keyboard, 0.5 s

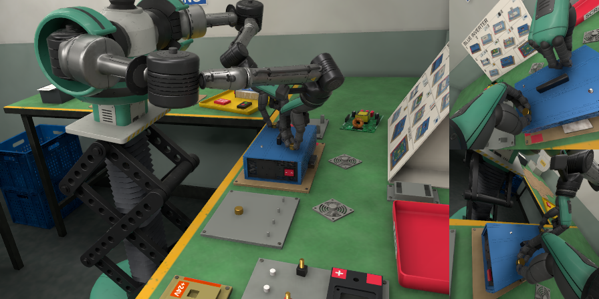R 140 401 908, 0 100 0, -44 0 90, 9, tips 15 34 124, 24 57 125, 6 58 125, -10 42 56, -22 41 51. L 110 404 1065, 0 100 0, -99 0 15, 8, tips 15 -35 124, 24 -58 125, 5 -58 125, -10 -42 56, -22 -42 51. Base. Camera 492, -3 41 91, 100 8 0

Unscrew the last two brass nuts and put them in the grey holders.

R> a1 q44 x9 ring 0 2 -1 L> a1 r1 s1 q44 l1 x8 ring -1 -1 -1 little 0 0 -1
